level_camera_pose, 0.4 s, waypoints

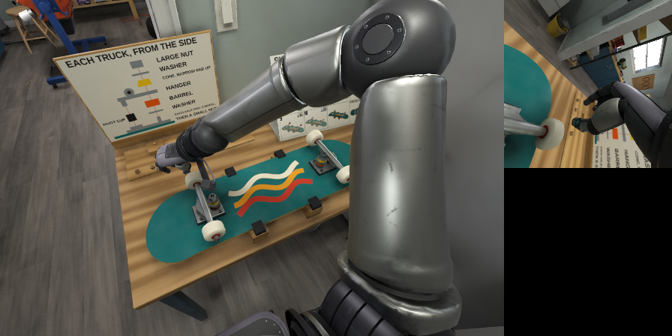R -190 452 346, -10 95 30, -99 -10 -2, 18, tips 13 18 105, 13 61 106, 5 37 63, -9 34 55. Base. Head -25 52. Camera 636, 0 79 62, 100 0 0
R453613336490595530401490498018t500500500i500500500m500500500r500500500 B500500500 E500500

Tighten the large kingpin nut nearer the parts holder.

R474611327500600500401500483017t500501500i501500500
